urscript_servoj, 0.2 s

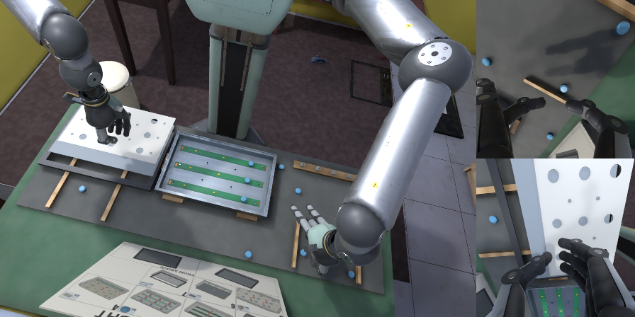R joints 109 48 -121 120 -69 2 -20, 450 -242 947, 1 0 -100, -100 0 -1, 10, tips 0 -15 145, 23 13 146, 0 13 146, -23 13 146. L joints 100 30 -131 61 -67 31 -36, 612 344 906, -15 -5 -99, 91 39 -15, 28, tips 0 24 129, 23 -98 133, 0 -22 131, -23 -102 129. Torso joints 771. Base. Camera 792 114 1608, -48 -1 -88, -21 97 11
servoj([1.9060, 0.8331, -2.1170, 2.0999, -1.2001, 0.0396, -0.3522]) # right
rq_move(235) # right
set_thumb([0.000, -0.015, 0.145]) # right
set_index([0.023, 0.013, 0.146]) # right
set_middle([0.000, 0.013, 0.146]) # right
set_ring([-0.023, 0.013, 0.146]) # right
servoj([1.7369, 0.5309, -2.2876, 1.0649, -1.1723, 0.5375, -0.6262]) # left
rq_move(199) # left
set_thumb([0.000, 0.024, 0.129]) # left
set_index([0.023, -0.098, 0.133]) # left
set_middle([0.000, -0.022, 0.131]) # left
set_ring([-0.023, -0.102, 0.129]) # left
set_torso([0.771])
set_base([0.000, 0.000, 0.0000])

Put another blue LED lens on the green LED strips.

servoj([1.9066, 0.8338, -2.1168, 2.1013, -1.2002, 0.0396, -0.3515]) # right
rq_move(234) # right
set_index([0.023, 0.014, 0.146]) # right
set_middle([0.000, 0.014, 0.146]) # right
set_ring([-0.023, 0.014, 0.147]) # right
servoj([1.7196, 0.4976, -2.3195, 0.9958, -1.1622, 0.5730, -0.6971]) # left
rq_move(198) # left
set_thumb([0.000, 0.024, 0.130]) # left
set_index([0.023, -0.103, 0.129]) # left
set_ring([-0.023, -0.103, 0.129]) # left
set_base([0.000, 0.000, -0.0001])
